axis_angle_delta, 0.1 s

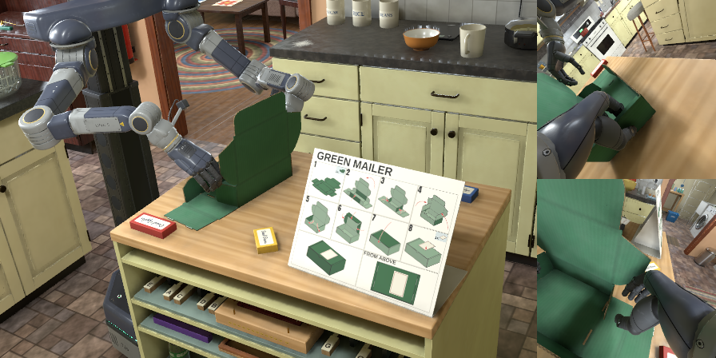R 595 -185 102, -8 38 -92, 100 8 -5, 36, tips 15 21 124, 21 72 125, 4 73 125, -12 73 121, -27 75 109. L 546 81 32, -1 -7 -100, 25 97 -7, 2, tips 20 -37 123, 22 -55 126, 8 -52 124, -12 -48 120, -28 -48 109. Base. Camera 1815 -1149 885, -64 62 -46, 73 68 -9

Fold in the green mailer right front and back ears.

right position: -1.2 0.3 -2.7; rotation: -0.08 -0.25 -0.97 2.5; gripper: 3.7; thumb: 0.0 0.1 0.0; index: 0.0 0.0 0.0; middle: 0.0 0.1 0.0; ring: 0.0 0.0 0.0; little: 0.0 0.0 0.0
left position: -0.2 0.1 -1.7; rotation: 0.67 0.69 0.27 0.9; gripper: 0.0; thumb: 0.1 -3.9 -2.4; index: -0.4 2.6 -1.4; middle: -0.2 1.1 -0.6; ring: 0.0 0.2 -0.1; little: 0.0 0.0 0.0
base: 0.0 0.0 0.0
